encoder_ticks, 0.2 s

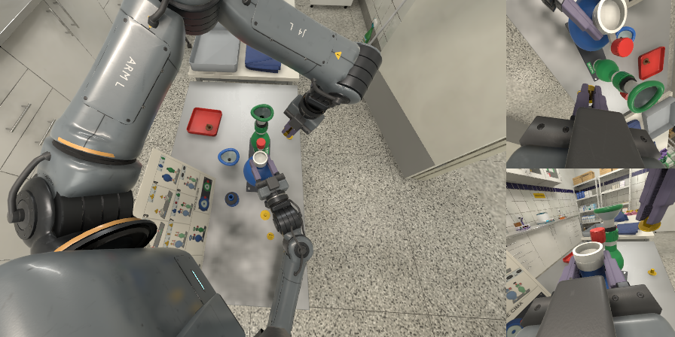R joints -3 -6 -33 101 -39 -13 3, 383 224 953, 33 95 0, 95 -33 0, 47. L joints 121 18 -133 90 -75 30 -19, 509 226 1007, -14 24 -96, -16 95 26, 11. Torso joints 398. Base. Head 49 67. Camera 198 44 1507, 25 29 -92, 76 -65 0
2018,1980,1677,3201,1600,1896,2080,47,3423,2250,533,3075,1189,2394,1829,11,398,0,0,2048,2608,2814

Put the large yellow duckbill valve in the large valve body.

2018,1981,1677,3201,1600,1897,2078,37,3496,2212,487,3147,1192,2499,1615,0,399,0,0,2048,2607,2814
